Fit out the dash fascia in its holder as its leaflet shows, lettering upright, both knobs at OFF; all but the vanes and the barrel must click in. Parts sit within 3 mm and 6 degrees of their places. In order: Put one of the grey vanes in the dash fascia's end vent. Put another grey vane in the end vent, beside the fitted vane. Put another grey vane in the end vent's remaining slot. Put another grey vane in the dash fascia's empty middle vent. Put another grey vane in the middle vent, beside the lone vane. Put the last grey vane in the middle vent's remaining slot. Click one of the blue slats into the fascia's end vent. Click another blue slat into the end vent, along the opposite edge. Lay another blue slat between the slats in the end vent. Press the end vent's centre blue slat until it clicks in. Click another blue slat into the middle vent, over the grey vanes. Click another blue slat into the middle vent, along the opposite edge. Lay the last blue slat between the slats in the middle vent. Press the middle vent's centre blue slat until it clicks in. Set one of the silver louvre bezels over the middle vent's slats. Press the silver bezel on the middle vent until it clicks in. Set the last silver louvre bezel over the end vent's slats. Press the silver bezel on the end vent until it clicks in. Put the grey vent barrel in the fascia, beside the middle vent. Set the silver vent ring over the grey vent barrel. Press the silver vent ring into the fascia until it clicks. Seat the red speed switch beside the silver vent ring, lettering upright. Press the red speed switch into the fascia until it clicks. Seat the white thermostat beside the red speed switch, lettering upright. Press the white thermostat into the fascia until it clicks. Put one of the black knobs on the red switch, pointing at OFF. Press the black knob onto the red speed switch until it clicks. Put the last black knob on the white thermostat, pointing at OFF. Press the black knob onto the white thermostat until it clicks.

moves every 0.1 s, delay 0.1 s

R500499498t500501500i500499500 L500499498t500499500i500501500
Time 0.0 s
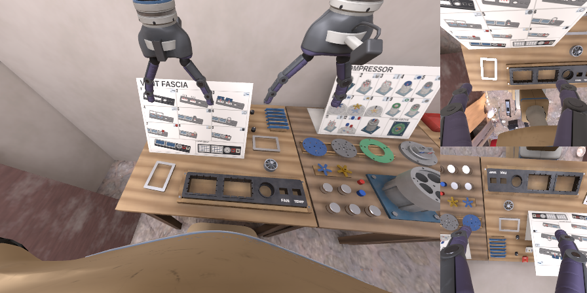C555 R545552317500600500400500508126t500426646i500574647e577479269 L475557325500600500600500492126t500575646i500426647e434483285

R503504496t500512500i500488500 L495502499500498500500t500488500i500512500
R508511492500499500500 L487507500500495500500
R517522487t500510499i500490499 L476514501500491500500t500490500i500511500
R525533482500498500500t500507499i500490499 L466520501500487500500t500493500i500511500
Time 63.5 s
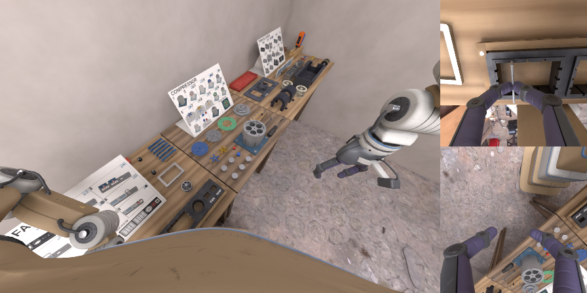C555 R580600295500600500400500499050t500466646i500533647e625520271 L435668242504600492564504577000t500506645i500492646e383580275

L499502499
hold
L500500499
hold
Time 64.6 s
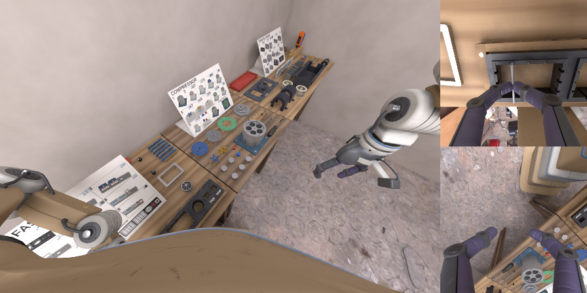C555 R580600295500600500400500499050t500466646i500533647e625520271 L435669242503600492564504577000t500506645i500492646e384581275

L500503498t500493497i500512495
L500507499t500499500i500501500
L499507499t500502500i500498500
L499505499t500504500i500496500
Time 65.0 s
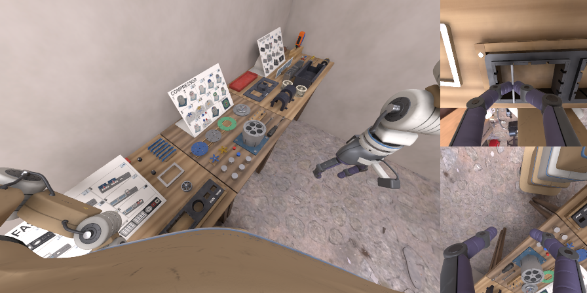C555 R580600295500600500400500499050t500466646i500533647e625520271 L435670242503600491564505577000t500507646i500492646e384581275

L500503499t500503499
hold
L500499499t500502500
hold
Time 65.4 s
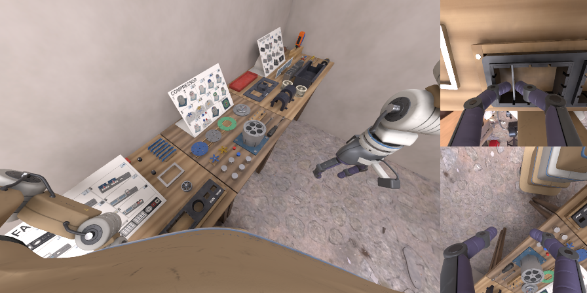C555 R580600295500600500400500499050t500466646i500533647e625520271 L435672242503600492564504577005t500510645i500488646e383581274

hold
hold
L500489498503500501500
L500480498505499502500
L500478503505493502500t500501500
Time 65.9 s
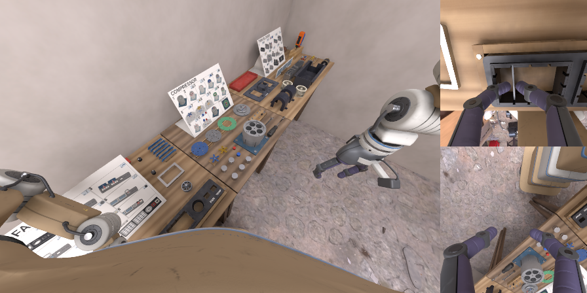C555 R580600294500600500400500499050t500466646i500533647e625520271 L435671242503600493564504577007t500512645i500488646e383581274

L498481508504487503500
L497484512503483503500e539507530
L496488519503477502500e525495528
L494494523501471502500e500484515
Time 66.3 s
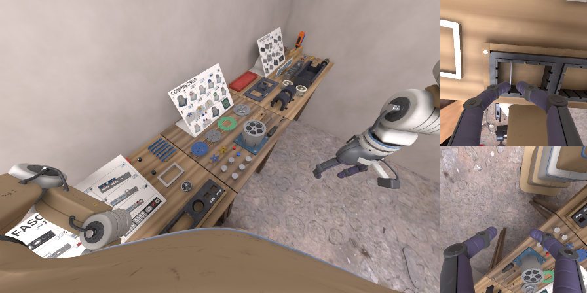C555 R580600295500600500400500499050t500466646i500533647e625520271 L435662244501600499551500586008t500513646i500488646e392584281

L493496524500467502500e486480507
L494495523500467501500e485481503
L495494524501467500500e486481503
L496494524501466500500e487482503
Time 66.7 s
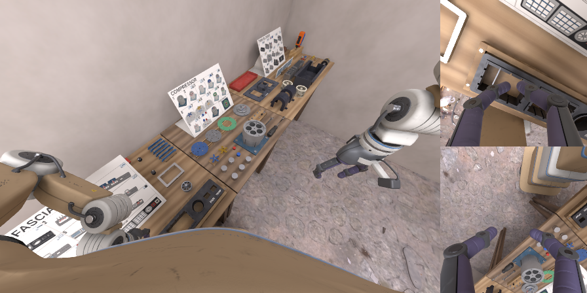C555 R580600294500600500400500499050t500466646i500533647e625520271 L433660254500600500509500600008t500513646i500488646e389577284

L496494524500467500500
L496493523500467500500
L496493523500467500500
L496493523500468500500
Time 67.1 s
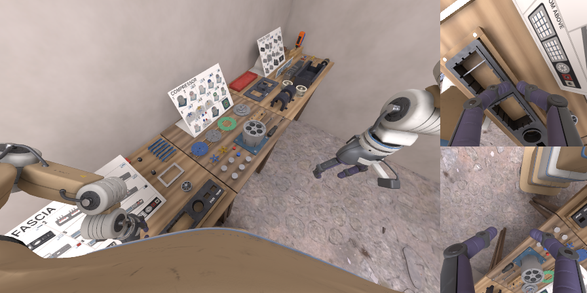C555 R580600294500600500400500499050t500466646i500533647e625520271 L431657264500600500462500592008t500513646i500488646e384570285

L495491525500467500500
L494487526500468500500
L490476530500469500500
L487464533500471500500e488462504
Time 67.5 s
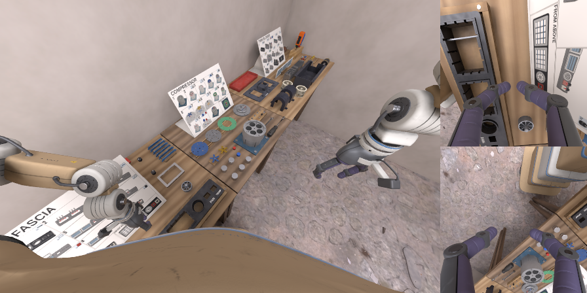C555 R580600294500600500400500499050t500466646i500533647e625520271 L429654275500600500424500565008t500513646i500488646e381564285

L485456535501473500500e488453504
L484454536500474500500e490450501
L483453536500474500500e492452497
L483452537500474501500e494454495
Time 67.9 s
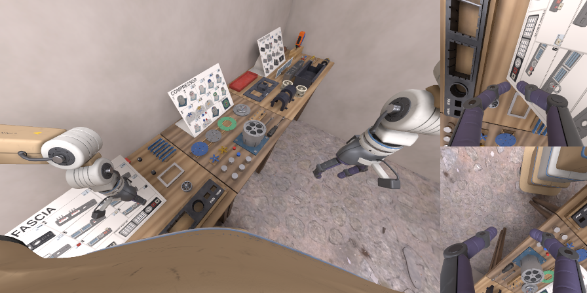C555 R580600294500600500400500499050t500466646i500533647e625520271 L423638289500600500405500530008t500513646i500488646e375546286

L483453536499474501500e497460495
L484452537499474500500e500462495
L484452537500474500500e503464496
L484453536500475501500e506464498
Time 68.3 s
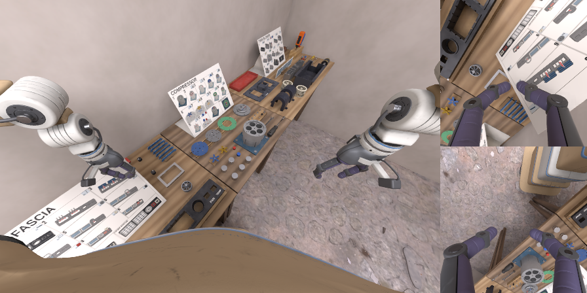C555 R580600294500600500400500499050t500466646i500533647e625520271 L416618305500600500400500492008t500513646i500488646e373528283

L483452537500475501500e511467501
L483453537500475501500e515467503
L480460540500478501500e518473508
L476468544500481501500e524477514
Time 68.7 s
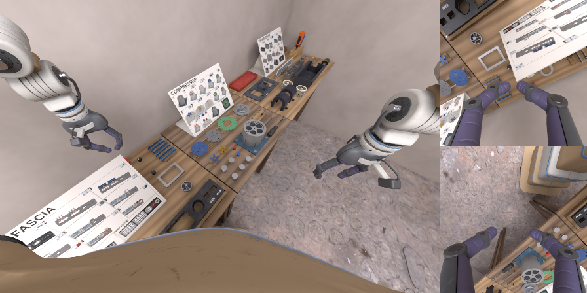C555 R580600294500600500400500499050t500466646i500533647e625520271 L409599321500600500410500457008t500513646i500488646e376515282

L473478547500485501500e529483520
L472486546501489501500e532492525
L474490541501492501500
L479493532501494501500
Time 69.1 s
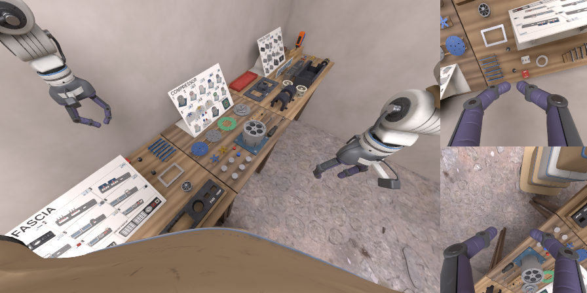C555 R580600294500600500400500499050t500466646i500533647e625520271 L398589340501600499422500437008t500513646i500488646e387507289

L485495522501496501500
L491497513501498501500
L496499505
hold
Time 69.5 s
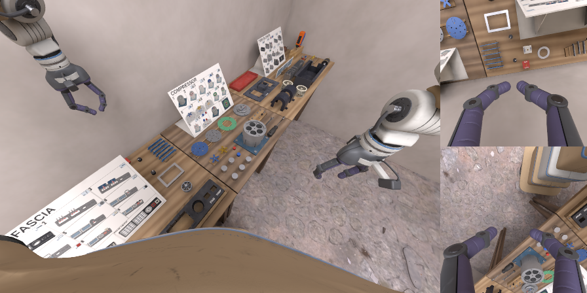C555 R580600294500600500400500499050t500466646i500533647e625520270 L392586351501600500427500432008t500513646i500488646e397509296

hold
hold
hold
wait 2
L501499497
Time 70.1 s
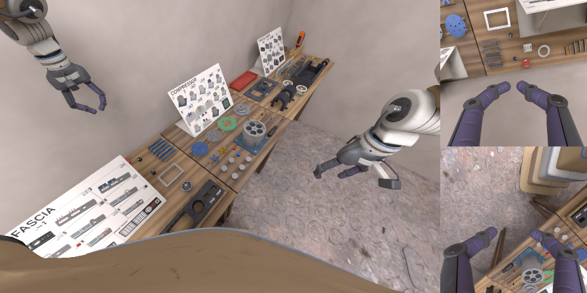C555 R580600294500600500400500499050t500466646i500533647e625520270 L391587351500600500427500432008t500513646i500488646e397510297

hold
hold
hold
B497501505
B490503519
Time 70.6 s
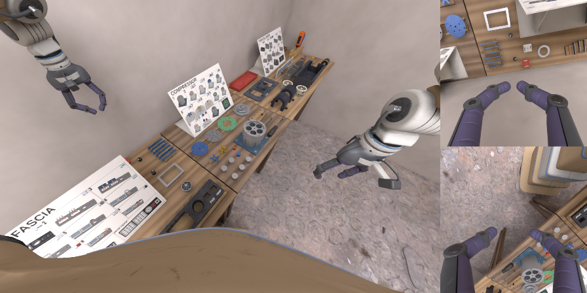C555 R580600294500600500400500499050t500466646i500533647e625520270 L391587351500600500427500432008t500513646i500488646e397509297

B481506537
L498498494 B473509552
B468510559
B469510558
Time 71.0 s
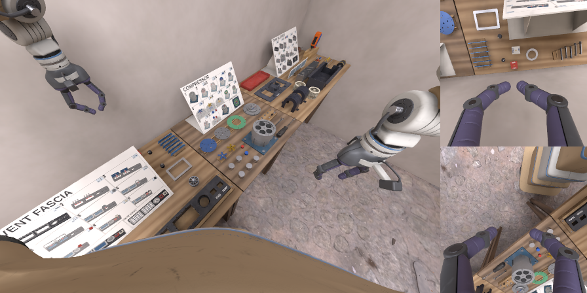C555 R580600293500600500400500499050t500466646i500533647e624520269 L391586350500600500427500432008t500513646i500488646e395509294

B474508548
B484505530
hold
hold
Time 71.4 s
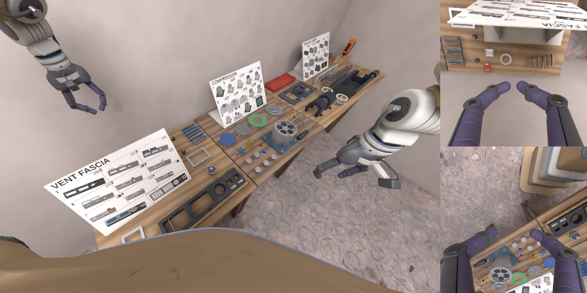C555 R581600295501600500400501499050t500466646i500533647e627520272 L392587352501600500427501432008t500513646i500488646e399510298

hold
hold
hold
hold
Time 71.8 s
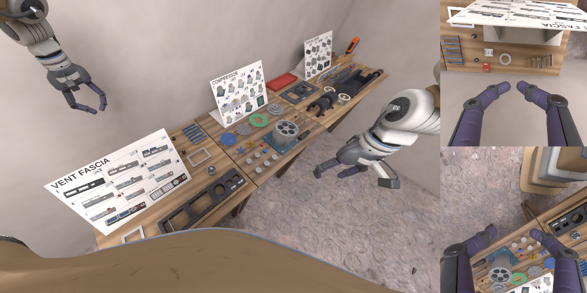C555 R580600294500600500400500499050t500466646i500533647e625520270 L391587351500600500427500432008t500513646i500488646e396509296

hold
hold
hold
R500503498e499504501 L501503498e502510504
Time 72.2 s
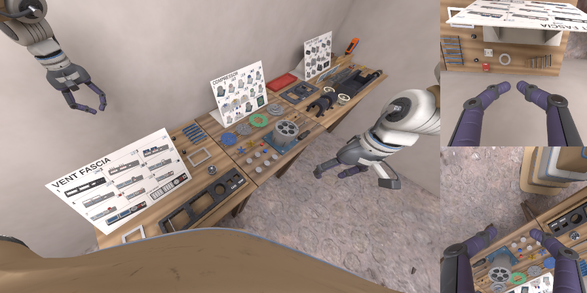C555 R580600294500600500400500499050t500466646i500533647e625520270 L392587351500600500427500432008t500513646i500488646e397509297

R500510498e499511501 L500510497e502521505
R500518498e499520501 L500519496e502529506
R500524499e499525502 L500525497e502530504
R500527499e499527502 L501527498e501529503
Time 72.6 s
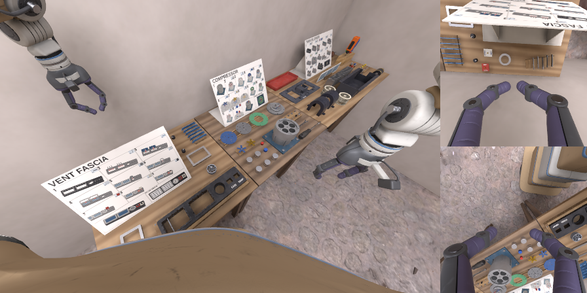C555 R580600294500600500400500499050t500466646i500533647e625520270 L392587351500600500427500432008t500513646i500488646e396512297

R500525498e499525502 L500525498e502526503
R500521498e499522501 L501521497e503523503
R500519499e499521501 L501518497e504522502
R500516499e499520500 L501515498e505521503
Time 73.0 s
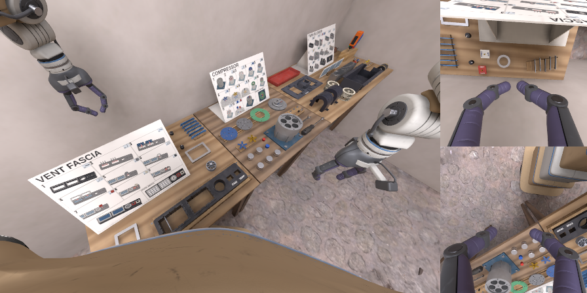C555 R580602294500600500400500499050t500466646i500533647e625521270 L391588351500600500427500432008t500513646i500488646e396513297

R500509499e499514500 L501509498e506515503
hold
hold
hold
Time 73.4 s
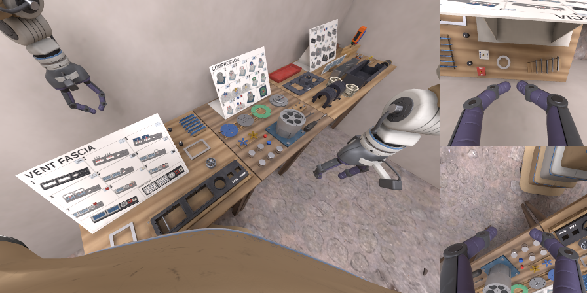C555 R580599294500600500400500499050t500466646i500533647e625520270 L392586351500600500427500432008t500513646i500488646e396512297

hold
L499501498
L495508496
L491518494500499500500
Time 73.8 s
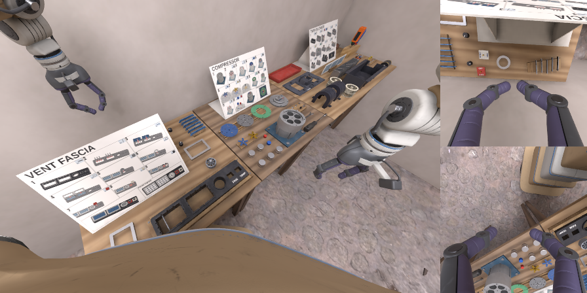C555 R580600294500600500400500499050t500466646i500533647e625520270 L391586351500600500427500432008t500513646i500488646e396512297

L483531492500498500500
L477542491500497500500
L474548490501497500500
L473551490501497500500e486526497
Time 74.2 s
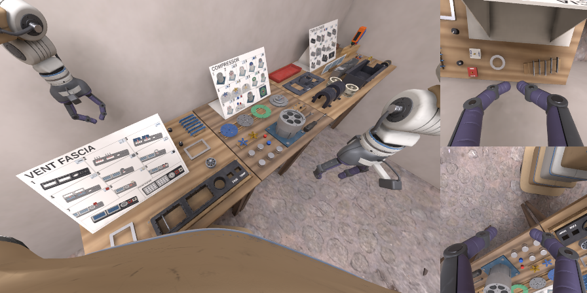C555 R580600294500600500400500499050t500466646i500533647e625520270 L385598349500600499429500430008t500513646i500488646e390519296

L474550490501497500500e491529499
L473550489500497500500e495537502
L474549490501497501500e497541501
L473551490501497501500e503542503
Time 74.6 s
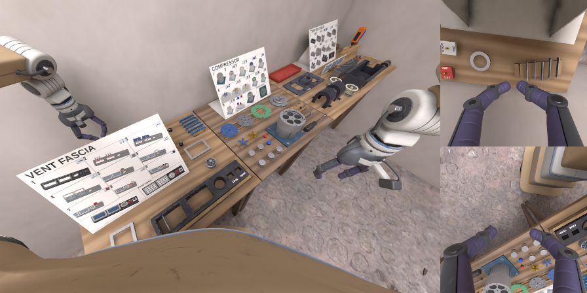C555 R580600294500600500400500499050t500466646i500533647e625520270 L374620345501600499432500427008t500513646i500488646e385531295

L476548490502497502500
L481544491503497503500
L489539493505498504500
L497533496505500505500
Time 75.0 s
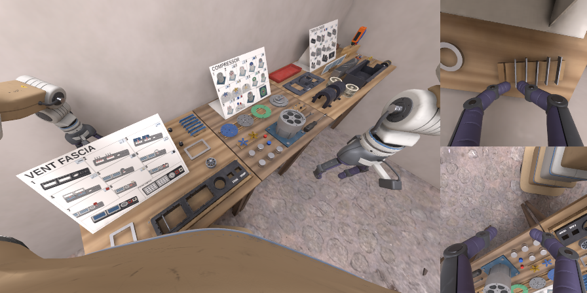C555 R580600294500600500400500499050t500466646i500533647e626520270 L364641342498600500435499424008t500513646i500488646e386546295

L502523499
L502514500
L501506500
hold
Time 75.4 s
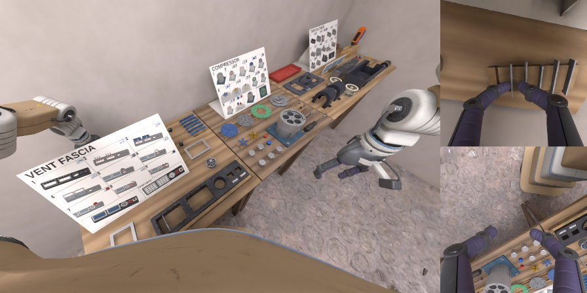C555 R580600294500600500400500499050t500466646i500533647e625520270 L363652341494600504435500424008t500513646i500488646e386553294

hold
hold
hold
hold
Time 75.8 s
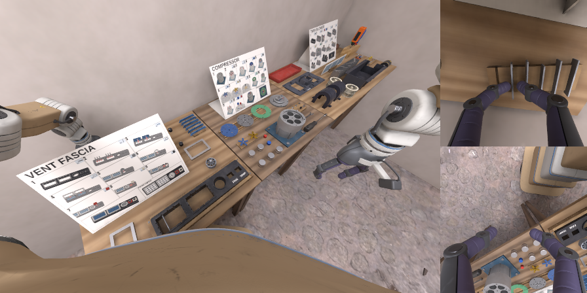C555 R580600294500600500400500499050t500466646i500533647e625520270 L363653342494600505435500424008t500513646i500488646e386554294

L501497498
hold
L501497498
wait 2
L500503500
L500507502501501501500
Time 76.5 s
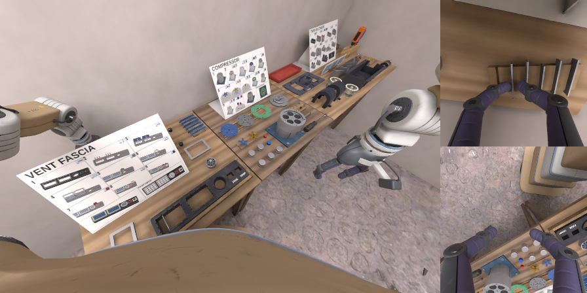C555 R580600294500600500400500499050t500466646i500533647e625520270 L363652342494600505435500424008t500513646i500488646e386554294

L501508502
L501507500
hold
hold
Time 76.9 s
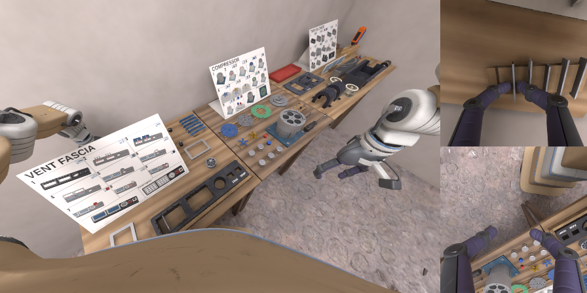C555 R580600294500600500400500499050t500466646i500533647e625520270 L362656343494600505434500425008t500513646i500488646e390558295

Lt500501501i500499501
hold
hold
Li500498501
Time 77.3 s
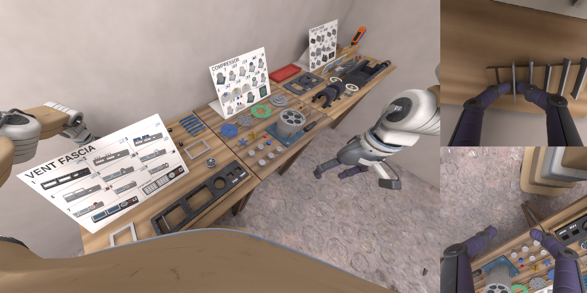C555 R580600294500600500400500499050t500466646i500533647e625520270 L362656343493600505434500424008t500512646i500488646e390558295

Lt500500501i500500501
Lt500496500i500504500
Lt500495500i500505500
Lt500494500i500506500
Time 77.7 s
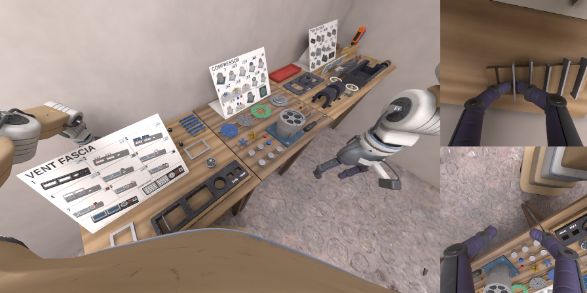C555 R580600294500600500400500499050t500466646i500533647e625520270 L362656343493600505434500424007t500512646i500489647e390558296

Lt500495500i500505500
Lt500497498i500506497
Lt500491495i500515492
Lt500485492i500522487
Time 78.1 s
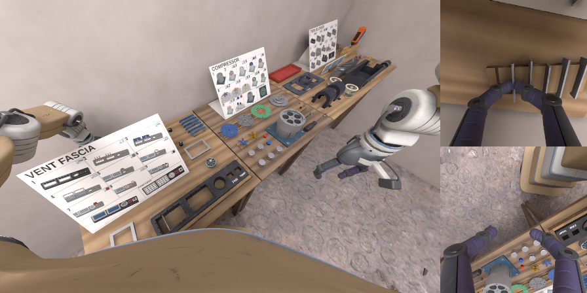C555 R580600294500600500400500499050t500466646i500533647e625520270 L362656343493600506434500424000t500508647i500492647e390558296

Lt500485492i500522488
L502494498t500485492
L502484498
L504470495499500498500
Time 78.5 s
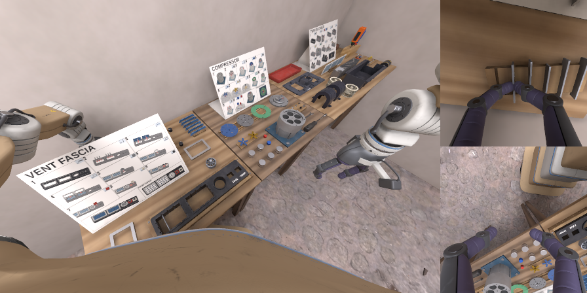C555 R580600294500600500400500499050t500466646i500533647e625520270 L362656343493600505434500425000t500507645i500493646e390558295

L509459491497500496500
R501499498 L514450490496500495500
L518443492496501496500
L520440495497501497500
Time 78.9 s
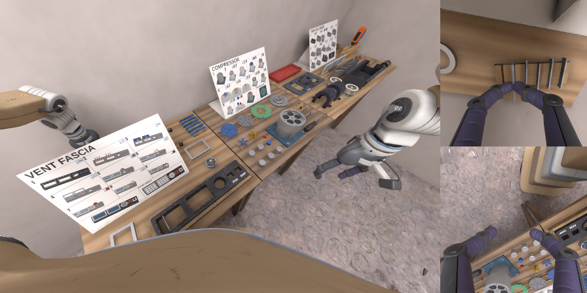C555 R580600294500600500400500499050t500466646i500533647e626520270 L365641341497600503434500425000t500507645i500493646e382545292

L519438497498501499500
L517439498498501499500e501467499
L518437499499502499500e507462502
L518437499499502500500e511457501
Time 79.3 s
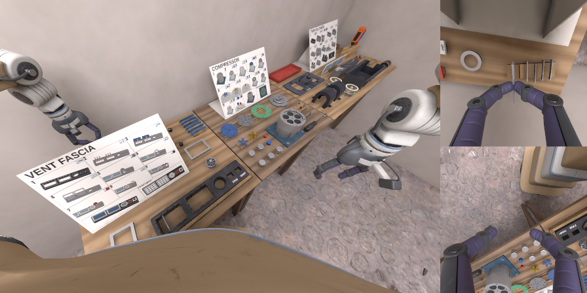C555 R580600294500600500400500499050t500466646i500533647e625520270 L372617340499600501433500426000t500507645i500493646e378531288

L518437498499502500500e515457502
L524444490499503500500e510462495
L534454480499506500500e503467487
L541468468499510500500e496474481
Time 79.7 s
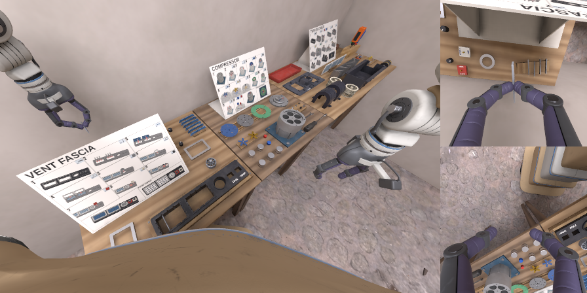C555 R580600294500600500400500499050t500466646i500533647e625520270 L380593339500600501430500428000t500507645i500493646e380514286

L545478461499512500500e494479480
L546485459499513499500e497482482
L548489459498514499500e500484487
L545502464498519499500e502492496
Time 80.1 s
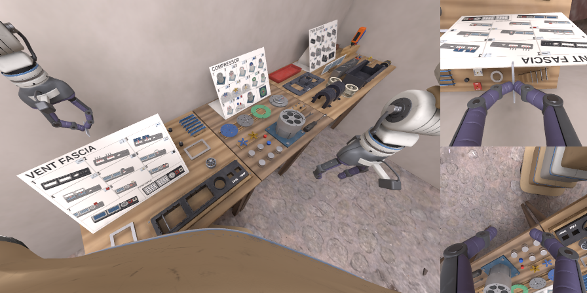C555 R580600294500600500400500499050t500466646i500533647e625520270 L397583326499600502420500440000t500507645i500493646e377505276

L541519473498526499500e504501507
L535533481498531499500e507510517
L532539487499533499500
L530543488499534499500
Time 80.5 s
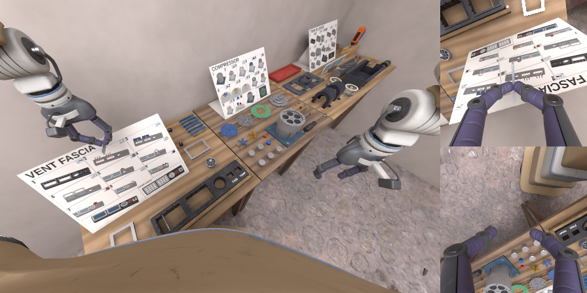C555 R580600294500600500400500499050t500466646i500533647e625520271 L414589315499600500404499471000t500507645i500493646e378505278

L529543488500533499500
L529542488500533499500e515525529
L529542489500533499500
L529542489500534499500e520532529
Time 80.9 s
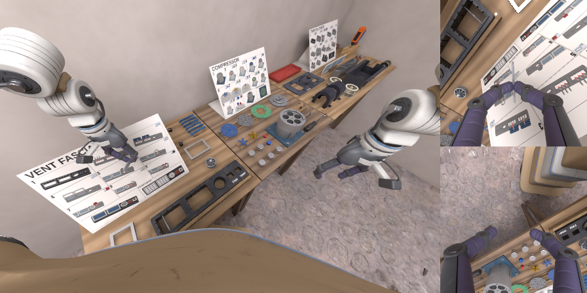C555 R580600294500600500400500499050t500466646i500533647e625520270 L426607310499600500402499518000t500507645i500493646e384512289

L528540488500534499500e521533526
L524534486500534499500
L519526483500533498500
L514517481500533498500
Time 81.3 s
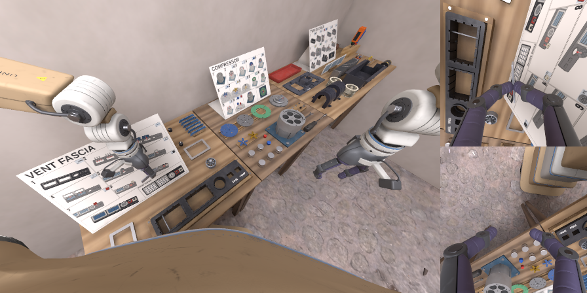C555 R580600294500600500400500499050t500466646i500533647e625520270 L437624306499600500421500562000t500507645i500493646e393524300

L511512479500533497500
L510509479500532497500
L509509479500532498500
L510509478500533498500e513507507
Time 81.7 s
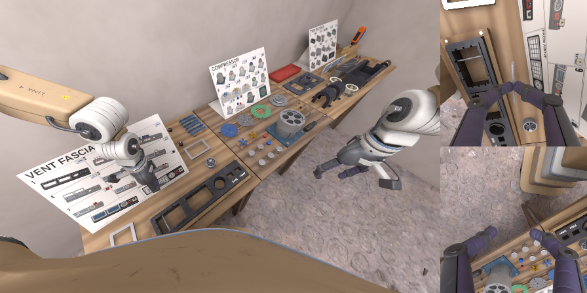C555 R580600294500600500400500499050t500466646i500533647e625520270 L442630298502600499458502591000t500507645i500493646e397530303

L510509479500534498500
L509509479500533498500
L509509479500532498500
L509509479500532498500
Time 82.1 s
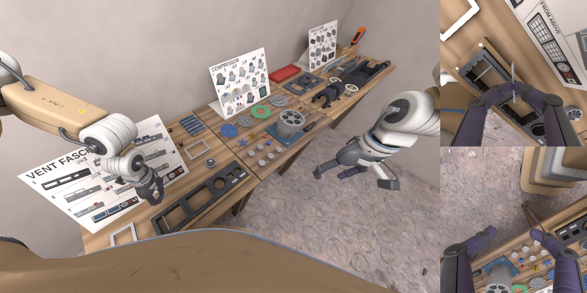C555 R580601294500600500400500499050t500466646i500533647e625520270 L446635290504600497505502600000t500507645i500493646e402534305

L510509479500533497500
L510509479500533497500
L509509479500532498500
L508510481500530499500e520513505
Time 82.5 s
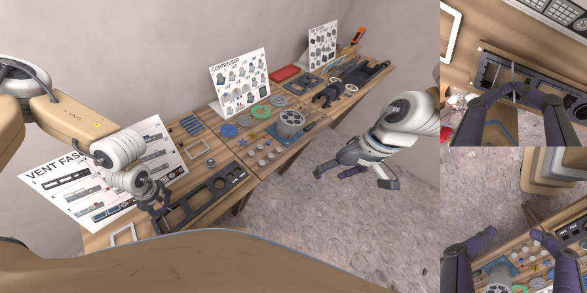C555 R580601294500600500400500499050t500466646i500533647e625520271 L451639281505600495550502586000t500507645i500493646e408541308

L507513483500526498500e516516502
L505514488500518498500e505521498
L501513494e496521495
L499509498e495514495
